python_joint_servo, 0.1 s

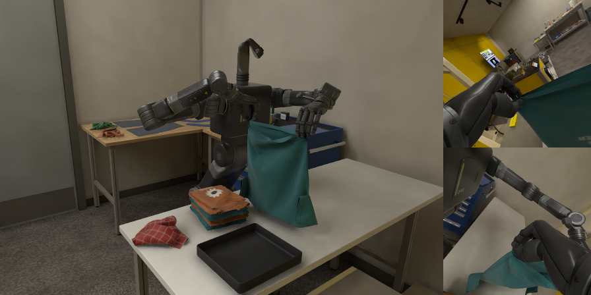R joints 74 79 -42 125 134 -72 -32, 289 -208 1196, 3 26 -96, 13 96 26, 0, tips 16 49 121, 21 56 126, 4 55 126, -12 50 122, -27 51 109. L joints 96 0 -79 54 116 -42 -30, 567 -205 1196, 13 -45 -88, -24 85 -47, 0, tips 17 -42 122, 22 -57 125, 5 -57 125, -13 -53 122, -28 -54 110. Torso joints 342. Base. Camera 1303 -1098 1482, -77 57 -29, 59 81 2
right.servo_j([1.291, 1.384, -0.742, 2.173, 2.339, -1.265, -0.551])
right.gripper.move(0.000)
right.move_thumb(0.016, 0.049, 0.121)
right.move_index(0.021, 0.056, 0.126)
right.move_middle(0.004, 0.055, 0.126)
right.move_ring(-0.012, 0.050, 0.122)
right.move_little(-0.027, 0.051, 0.109)
left.servo_j([1.680, 0.007, -1.384, 0.944, 2.021, -0.730, -0.526])
left.gripper.move(0.000)
left.move_thumb(0.017, -0.042, 0.122)
left.move_index(0.022, -0.057, 0.125)
left.move_middle(0.005, -0.057, 0.125)
left.move_ring(-0.013, -0.053, 0.122)
left.move_little(-0.028, -0.054, 0.110)
torso.move(0.342)
base.move(0.000, 0.000, 0.000)

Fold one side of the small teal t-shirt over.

right.servo_j([1.295, 1.378, -0.741, 2.171, 2.336, -1.270, -0.544])
right.gripper.move(0.001)
right.move_thumb(0.017, 0.057, 0.117)
right.move_index(0.020, 0.045, 0.122)
right.move_middle(0.005, 0.049, 0.123)
right.move_ring(-0.012, 0.049, 0.121)
left.servo_j([1.680, 0.009, -1.384, 0.946, 2.020, -0.727, -0.525])
left.move_thumb(0.017, -0.051, 0.118)
left.move_index(0.021, -0.049, 0.122)
left.move_middle(0.005, -0.053, 0.123)
left.move_little(-0.027, -0.055, 0.110)
